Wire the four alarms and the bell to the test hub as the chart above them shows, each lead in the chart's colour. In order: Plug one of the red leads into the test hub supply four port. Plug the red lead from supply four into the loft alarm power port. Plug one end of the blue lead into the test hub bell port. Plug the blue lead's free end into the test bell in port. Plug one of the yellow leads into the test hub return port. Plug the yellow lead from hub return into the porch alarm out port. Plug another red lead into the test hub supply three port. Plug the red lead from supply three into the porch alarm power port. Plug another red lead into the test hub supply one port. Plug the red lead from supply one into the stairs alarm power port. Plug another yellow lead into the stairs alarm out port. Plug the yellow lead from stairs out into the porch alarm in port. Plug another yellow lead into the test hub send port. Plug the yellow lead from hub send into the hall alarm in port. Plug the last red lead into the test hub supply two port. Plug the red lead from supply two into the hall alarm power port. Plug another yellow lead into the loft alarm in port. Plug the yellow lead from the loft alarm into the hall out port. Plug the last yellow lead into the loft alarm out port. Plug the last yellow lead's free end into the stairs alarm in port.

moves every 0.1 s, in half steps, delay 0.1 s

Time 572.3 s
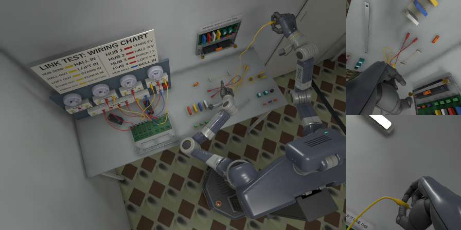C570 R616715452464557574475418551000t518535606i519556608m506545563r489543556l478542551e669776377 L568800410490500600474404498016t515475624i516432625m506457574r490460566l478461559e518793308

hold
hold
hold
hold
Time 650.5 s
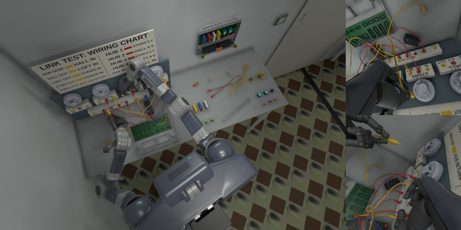C570 R431787388518598494404517479013t517527606i517567608m507544574r490540566l479539560e503756352 L408781348442501581479403485000t515463624i517447626m506455564r490458557l478458552e406800254

hold
hold
hold
R505500496
hold
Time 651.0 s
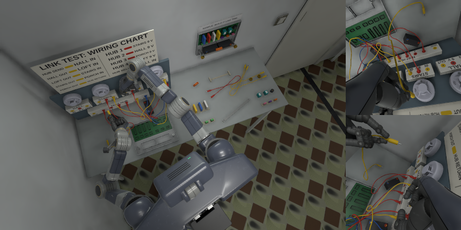C570 R431787387518598494404517479013t517527606i517567608m507544574r490540566l479539560e503756352 L408781348442500581479403485000t515463624i517447626m506455564r490458557l478458552e406800254

hold
hold
Le514514508
L503498500e537534517
Le552542523
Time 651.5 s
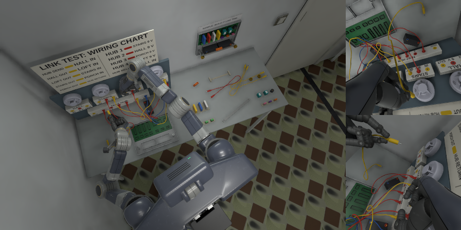C570 R431787387518598494404517479013t517527606i517567608m507544574r490540566l479539560e503756352 L408781348442500581479403485000t515463624i517447626m506455564r490458557l478458552e407801254

Le555540523
Le555536523
Le555532523
Le555528523
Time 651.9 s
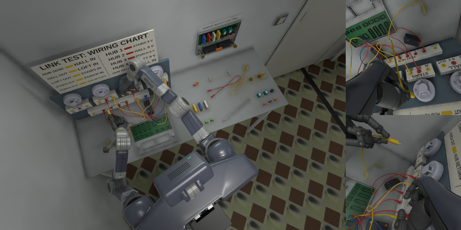C570 R432787388518598494404517479013t517527606i517567608m507544574r490540566l479539560e503756352 L408781348442501581479403486000t515463624i517447626m506455564r490458557l478458552e419810259

Le554522521
Le552518520
Le543514516
hold
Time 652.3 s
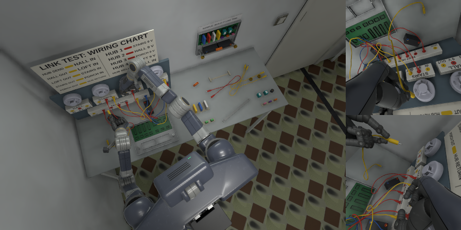C570 R432787388518598494404517479013t517527606i517567608m507544574r490540566l479539560e503756352 L408781348442501582479403486000t515463624i517447626m506455564r490458557l478458552e433816264

hold
hold
B500504505
B501514518
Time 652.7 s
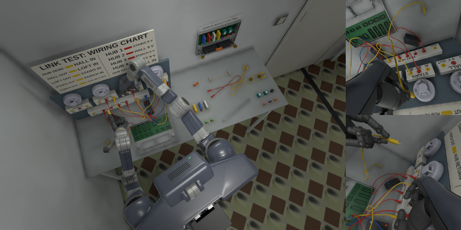C570 R431787387518598494404516479013t517527606i517567608m507544574r490540566l479539560e502756352 L408781348442500581479403485000t515463624i517447626m506455564r490458557l478458552e433816264

B502528535
B502540550
B502547558
B502547559
